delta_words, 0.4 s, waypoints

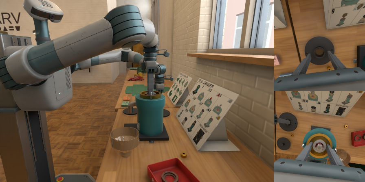R 66 217 831, 0 100 0, 1 0 -100, 62. L 151 389 1119, 0 100 0, 1 0 -100, 74. Base. Camera 449, 0 24 97, 100 2 0

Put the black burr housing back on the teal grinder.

R right 2 up 31 near 4 tipaway 0 open 10 L right 1 down 36 B500500500
